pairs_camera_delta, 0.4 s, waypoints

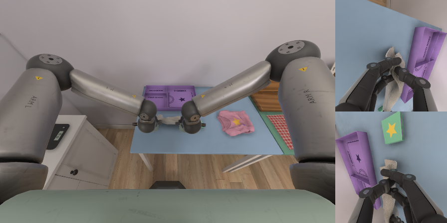R 97 71 686, 0 8 100, -1 100 -8, 0, tips 0 0 141, 23 -13 140, 0 11 151, -23 -13 140. L -85 70 696, 0 8 100, 1 -100 8, 5, tips 0 15 143, 23 12 140, 0 -8 148, -23 5 143. Base. Head 0 52. Camera 1443, 0 -62 -79

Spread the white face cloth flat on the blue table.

R: position x=+1 y=+19 z=+0 rotation rx=-0.6 ry=+0.0 rz=+0.0 thumb thumb_x=+0 thumb_y=+14 thumb_z=-9 index index_x=+0 index_y=+0 index_z=+0 middle middle_x=+0 middle_y=-25 middle_z=-12 ring ring_x=+0 ring_y=+0 ring_z=+0 | L: position x=-1 y=+17 z=-1 rotation rx=-0.5 ry=-0.1 rz=-0.1 grip=-5 thumb thumb_x=+0 thumb_y=-20 thumb_z=-11 index index_x=+0 index_y=+0 index_z=-1 middle middle_x=+0 middle_y=+19 middle_z=-9 ring ring_x=+0 ring_y=+7 ring_z=-4 | base forward=+0 left=+0 turn_left=+0.0
